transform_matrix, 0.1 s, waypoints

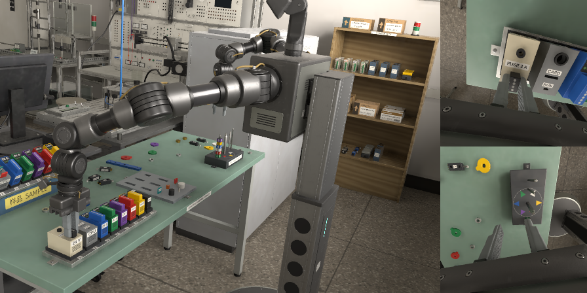R 504 -320 243, 0 0 -100, -97 -24 0, 39. L 373 730 91, -2 0 -100, 5 -100 0, 16. Base. Camera -518 1531 761, 45 -84 -31, -86 -50 9
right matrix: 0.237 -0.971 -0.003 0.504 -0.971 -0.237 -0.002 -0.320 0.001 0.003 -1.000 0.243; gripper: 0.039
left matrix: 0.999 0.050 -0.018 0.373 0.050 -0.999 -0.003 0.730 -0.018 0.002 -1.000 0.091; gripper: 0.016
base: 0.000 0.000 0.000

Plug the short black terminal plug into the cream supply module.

right matrix: 0.238 -0.971 0.001 0.504 -0.971 -0.238 -0.002 -0.321 0.002 -0.001 -1.000 0.242
left matrix: 0.999 0.049 -0.020 0.374 0.049 -0.999 -0.002 0.729 -0.020 0.001 -1.000 0.091; gripper: 0.025
